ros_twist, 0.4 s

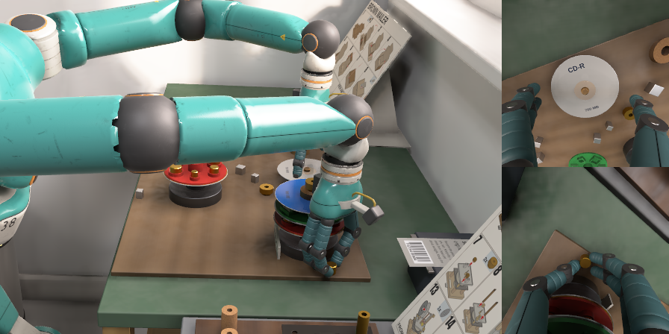R 659 -59 28, 0 -1 -100, -72 -70 0, 13, tips 0 -16 145, 12 14 147, -12 15 146. L 626 263 61, 0 0 -100, -28 -96 0, 126, tips 0 76 145, 12 -74 147, -12 -74 146. Base. Camera 571 -882 567, -5 90 -43, 100 7 5

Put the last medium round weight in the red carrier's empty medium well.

right_twist: {linear: {x: 0.000, y: 0.000, z: 0.005}, angular: {x: 0.00, y: 0.00, z: 0.00}}
right_gripper: {position: 0.000}
right_thumb: {thumb_x: 0.000, thumb_y: 0.005, thumb_z: -0.004}
right_index: {index_x: 0.000, index_y: -0.004, index_z: -0.004}
right_middle: {middle_x: 0.000, middle_y: -0.001, middle_z: -0.002}
left_twist: {linear: {x: 0.000, y: 0.000, z: 0.000}, angular: {x: 0.00, y: 0.00, z: 0.00}}
left_gripper: {position: 0.126}
left_thumb: {thumb_x: 0.000, thumb_y: 0.000, thumb_z: 0.000}
left_index: {index_x: 0.000, index_y: 0.000, index_z: 0.000}
left_middle: {middle_x: 0.000, middle_y: 0.000, middle_z: 0.000}
cmd_vel: {linear: {x: 0.000, y: 0.000}, angular: {z: 0.000}}
